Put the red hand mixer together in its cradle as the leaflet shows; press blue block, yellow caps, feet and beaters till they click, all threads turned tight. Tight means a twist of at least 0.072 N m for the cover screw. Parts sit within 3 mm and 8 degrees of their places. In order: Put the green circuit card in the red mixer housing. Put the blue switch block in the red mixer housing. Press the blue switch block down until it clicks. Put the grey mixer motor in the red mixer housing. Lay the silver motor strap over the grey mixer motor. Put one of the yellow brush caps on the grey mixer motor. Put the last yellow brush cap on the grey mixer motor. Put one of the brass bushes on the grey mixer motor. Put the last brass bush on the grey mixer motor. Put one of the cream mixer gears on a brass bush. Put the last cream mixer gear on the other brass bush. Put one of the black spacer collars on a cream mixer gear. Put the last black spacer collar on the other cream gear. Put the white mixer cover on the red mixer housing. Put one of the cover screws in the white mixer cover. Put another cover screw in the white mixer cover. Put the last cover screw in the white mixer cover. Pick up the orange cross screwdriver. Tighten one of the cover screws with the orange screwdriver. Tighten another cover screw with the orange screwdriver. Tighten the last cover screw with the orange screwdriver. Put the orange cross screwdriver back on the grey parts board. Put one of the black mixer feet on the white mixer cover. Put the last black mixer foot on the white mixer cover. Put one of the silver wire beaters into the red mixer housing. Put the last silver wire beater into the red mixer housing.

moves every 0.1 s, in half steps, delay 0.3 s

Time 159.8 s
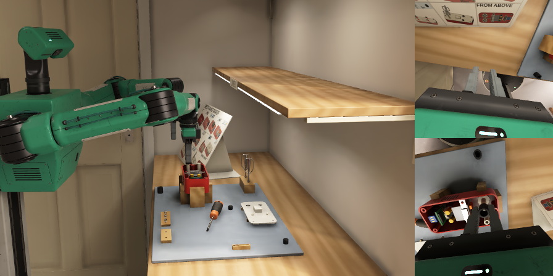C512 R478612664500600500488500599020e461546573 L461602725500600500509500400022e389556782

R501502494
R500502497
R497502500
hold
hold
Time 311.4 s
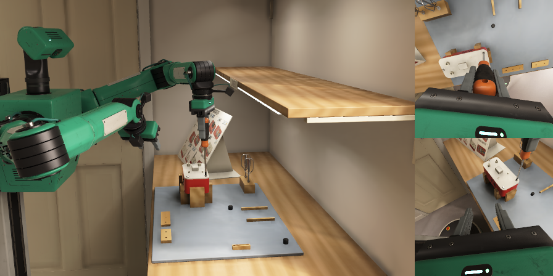C512 R450584603519565574597500475046e412553474 L494580631504600500458502409033e454535715

hold
hold
L498496501500490500500
L498490501500474500500
L497488502500440500500
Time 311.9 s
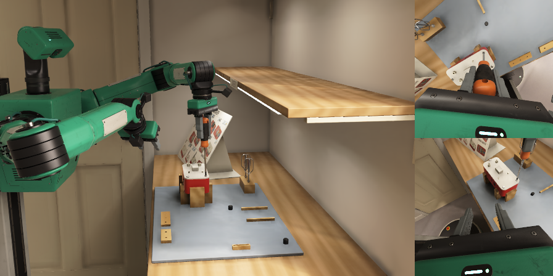C512 R450584603519565574597501475046e411553474 L494580631504600500442502418033e454536716

L497492502497406500500e493478497
L497496502496392498500e492476496
L498498501496388498500
L500498503496388501500
L500498503496388501500e492478496
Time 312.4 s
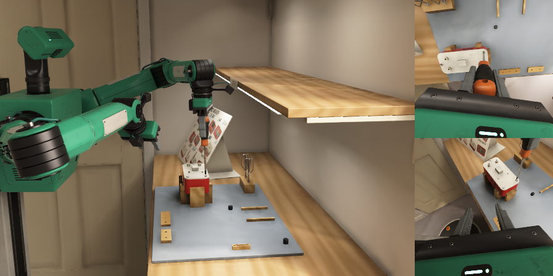C512 R450584603519565574597501475046e411553474 L494579631504600501502500400033e452532715

L500498503496388498500
L498498501496394498500
L497498502497434500500
hold
L500498503500496500500
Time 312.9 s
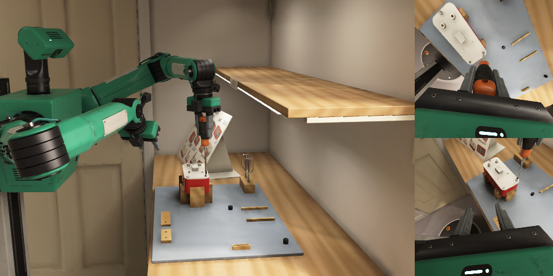C512 R450584603519565574597500475046e411553474 L495579631504600500587497451033e450526714

hold
hold
L497502502
L497508502500506500500
L497508502500528500500
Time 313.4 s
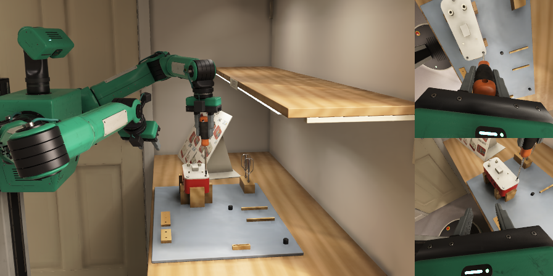C512 R451584603519565574597501475046e411553474 L495579631503600500592497461033e450526714

L497504502502552499500e504510499
L497504502503566500500
L498502501503568500500
L498502504501568502500
L498502504501570502500
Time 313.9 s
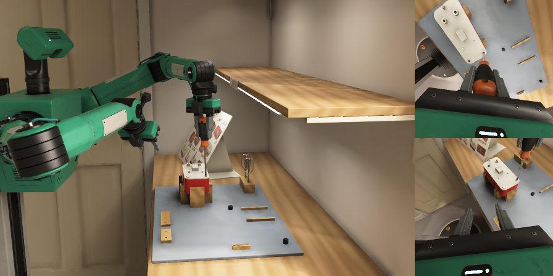C512 R450584603519565574597501474046e411554474 L495580631504600500574497433033e451527714

L497502502503570500500e506514501
L497502502503568500500
L497502502503568500500
L498502504501568502500
L498502504501568502500
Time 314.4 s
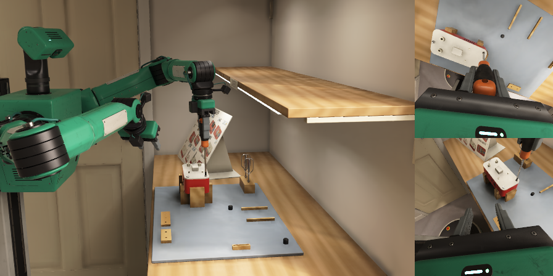C512 R450584603519565574597500475046e412553474 L494580631504600500520500402033e452531715

L497500502503568500500e504512499
L497500502503568500500
L497500502503562500500
L498500504500540500500
hold
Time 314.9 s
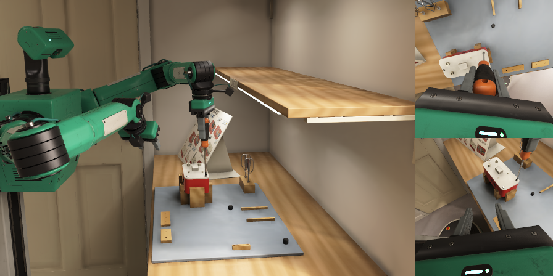C512 R450584603519565574597501475046e411553474 L494580631504600500457502410033e454535715

hold
hold
L497494502500490500500
L497490502500474500500
L497490502499440498500e495482496
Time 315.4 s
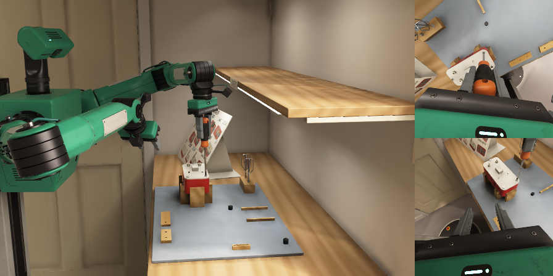C512 R450584603519565574597500475046e411553474 L494580631504600500442502419033e454536716

L497494502497406500500e494478495
L498496501496390501500
L498496501497388500500
L500496503496388498500e494478495
L500498503496388498500
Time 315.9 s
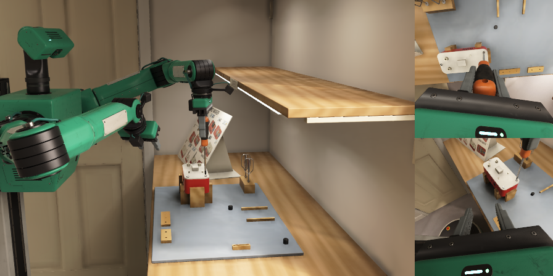C512 R450584603519565574597500475046e411553474 L494579631503600500502500400033e453532715

L498498504494386499500
L498498501497394500500e491478491
L500496503497434500500
L498498501499478498500
hold
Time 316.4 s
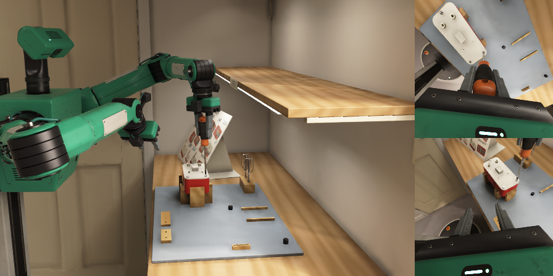C512 R450584603519565574597501475046e411553474 L495579631503600500587497451033e450526714

L497498502500500500500
hold
L497502502
L497508502500504500500
L497506502500528500500
L497502502503554500500
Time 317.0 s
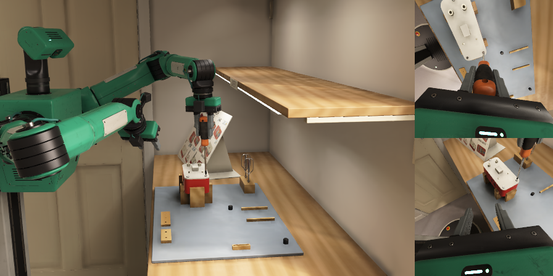C512 R450584603519565574597501475046e411553474 L495579631504600500592497460033e450525714

L498502501503566500500
L498502501501566502500
L498502504501568502500e506514501
L497502502500568500500
L497502502502568499500
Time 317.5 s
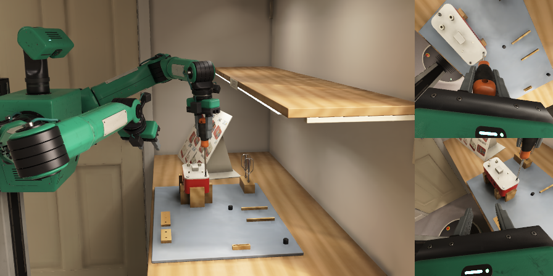C512 R450584603519565574597500475046e411554474 L495580631504600501565498424033e451529714

L497502502503568500500
L498500501501568502500
L497500502501568502500
L497500502503568500500e504512499
L497500502503568500500
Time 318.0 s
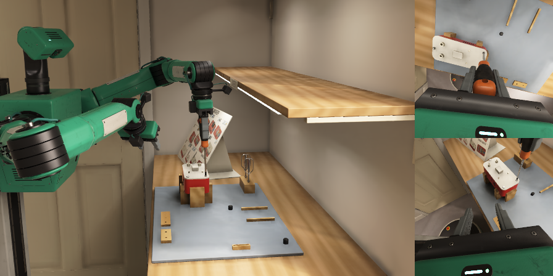C512 R450584603519565574597501475046e411554474 L494580631504600500507500400033e453532715

L497500502503568500500
L498500504501564502500
L498500504500540500500
hold
hold
